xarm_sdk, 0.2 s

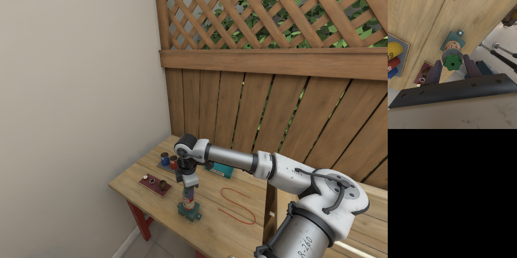R 594 54 165, 0 0 -100, -92 -40 0, 52. Base. Camera 260 6 650, 86 6 -50, 7 -100 0
arm.set_servo_cartesian([594.5, 54.2, 165.3, -180.0, -0.1, -66.6])
arm.set_gripper_position(405)
base.move(0.0, 0.0, 0.0)

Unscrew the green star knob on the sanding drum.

arm.set_servo_cartesian([594.6, 54.2, 165.3, -180.0, 0.1, -95.9])
base.move(0.1, 0.0, 0.0)
